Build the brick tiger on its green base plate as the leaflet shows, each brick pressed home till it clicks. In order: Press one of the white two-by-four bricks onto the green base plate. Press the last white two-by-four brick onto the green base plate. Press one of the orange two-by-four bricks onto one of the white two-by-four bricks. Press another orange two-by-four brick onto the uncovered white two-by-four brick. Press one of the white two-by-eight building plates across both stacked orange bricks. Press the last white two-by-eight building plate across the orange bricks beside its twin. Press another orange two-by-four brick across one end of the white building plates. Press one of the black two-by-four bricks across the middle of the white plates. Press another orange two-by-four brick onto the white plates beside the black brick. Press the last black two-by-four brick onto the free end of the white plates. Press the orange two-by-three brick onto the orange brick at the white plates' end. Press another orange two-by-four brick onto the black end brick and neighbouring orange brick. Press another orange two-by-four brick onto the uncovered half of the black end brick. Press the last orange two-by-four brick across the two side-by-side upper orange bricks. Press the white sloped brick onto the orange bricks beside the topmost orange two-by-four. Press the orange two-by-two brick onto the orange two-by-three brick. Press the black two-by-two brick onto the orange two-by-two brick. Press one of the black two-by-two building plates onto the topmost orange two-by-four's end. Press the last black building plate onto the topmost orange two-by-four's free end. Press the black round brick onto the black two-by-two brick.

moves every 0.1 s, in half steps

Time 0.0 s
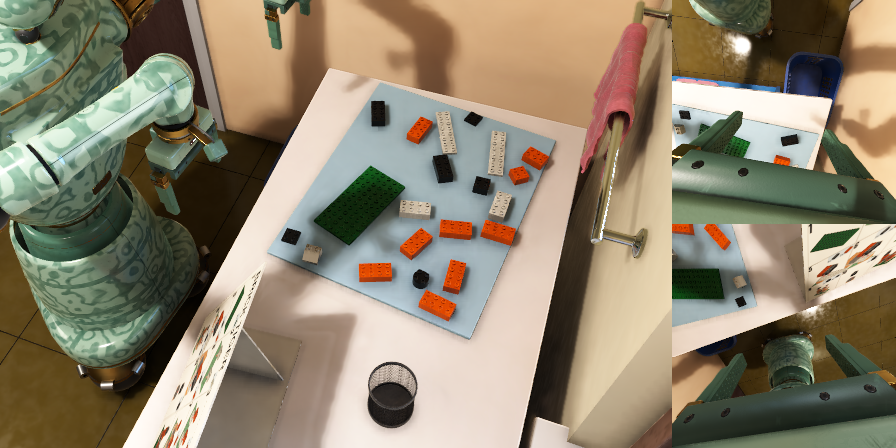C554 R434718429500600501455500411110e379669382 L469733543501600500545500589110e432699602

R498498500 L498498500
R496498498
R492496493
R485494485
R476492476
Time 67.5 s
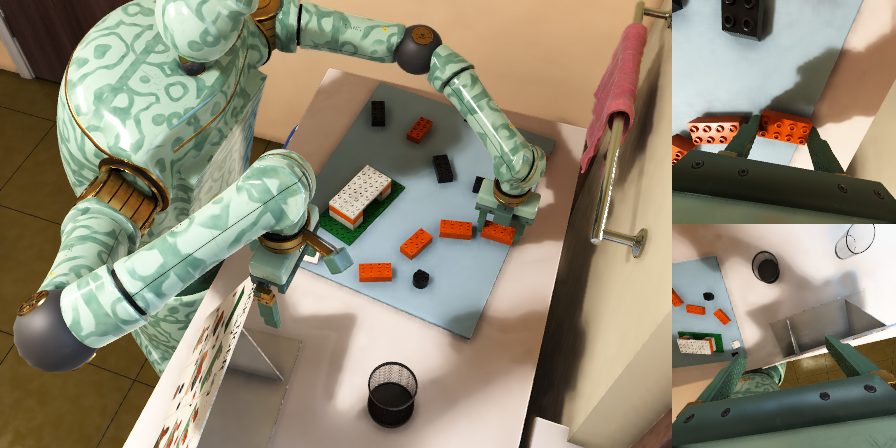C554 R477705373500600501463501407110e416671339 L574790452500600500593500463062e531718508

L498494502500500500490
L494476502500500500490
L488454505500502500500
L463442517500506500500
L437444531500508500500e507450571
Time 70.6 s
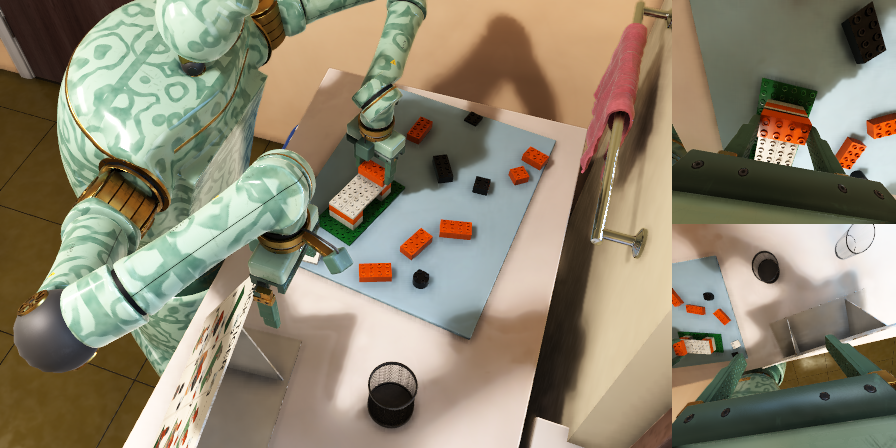C554 R477705373500600501463501407110e417671339 L512776481501600500578499438062e526704550

hold
L498502500
L498504500
L498508500
L498514500
L498520500
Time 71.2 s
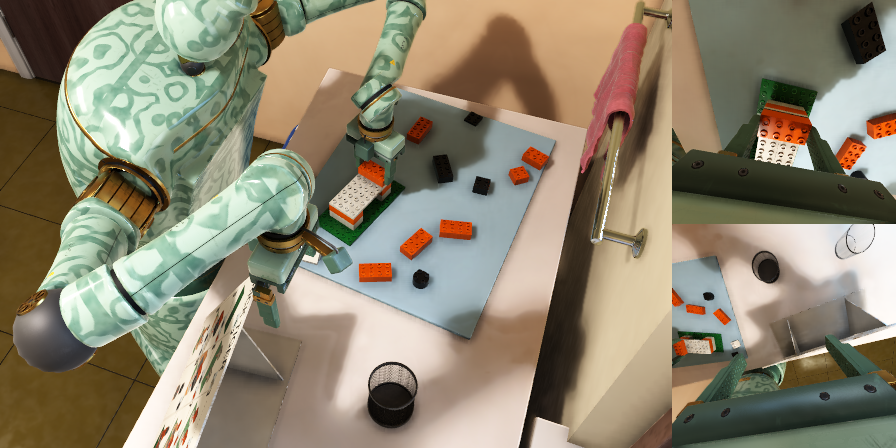C554 R477705373500600501463501407110e417671339 L512777481502600500578499437062e526704550

L498526500
L498528500
hold
hold
hold
hold
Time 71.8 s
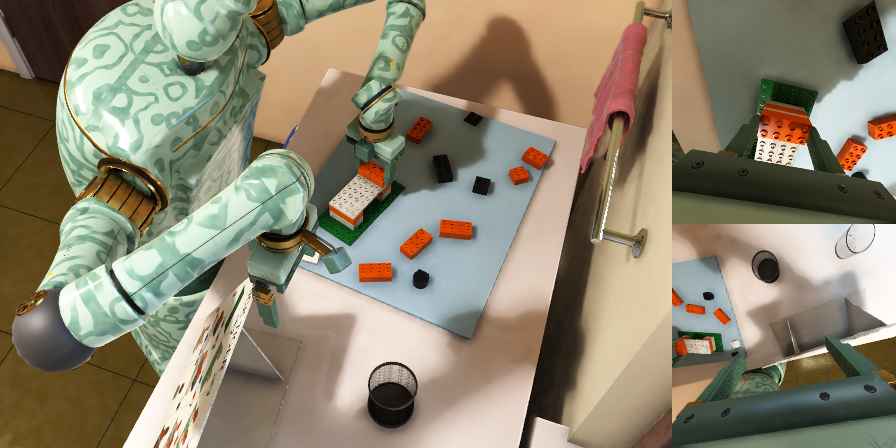C554 R476705373500600501463501407110e417671339 L512777481501600500578499437062e526704550

L498514500
L498502500500500500510
L498500500500500500509
hold
hold
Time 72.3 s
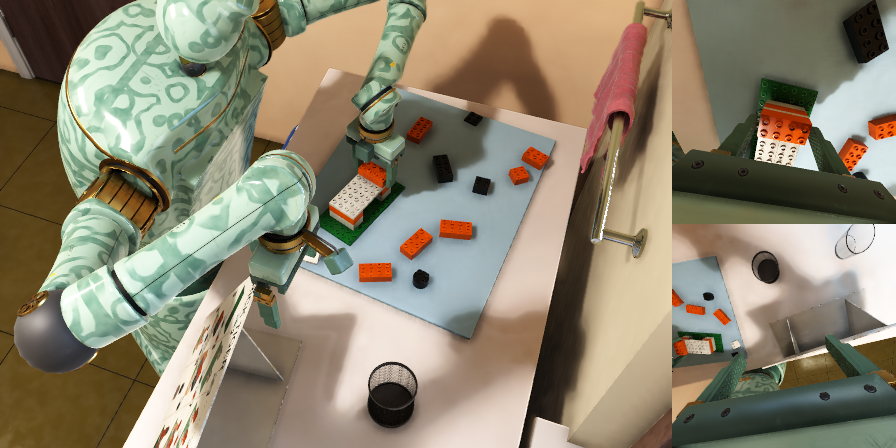C554 R477705373500600501463501407110e416671339 L512778481501600500578499437071e526705549

L500494500
L506472504500502500500
L511450513500506500500
L527452538500520500500
L545466564500532500504
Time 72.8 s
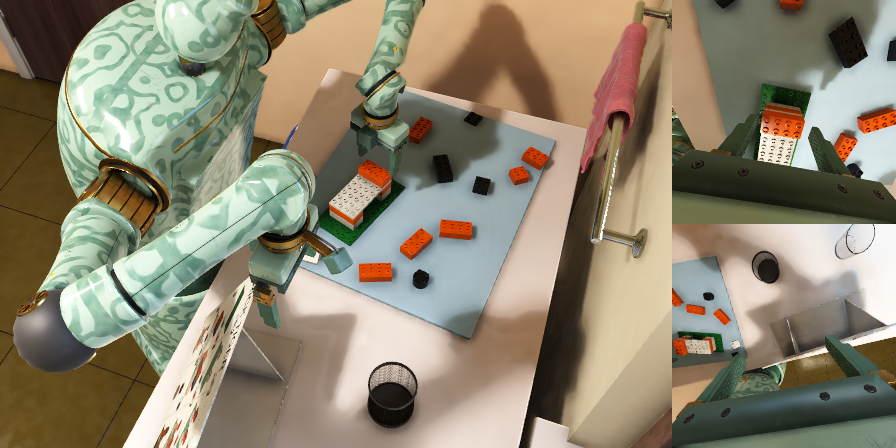C554 R477705373500600501463501407110e416671339 L516769487501600500571499430071e520701560

L548486578500536502500
L540502583500538502500
L528512584500538500500
L518516584500538498500
L505518585502540498500
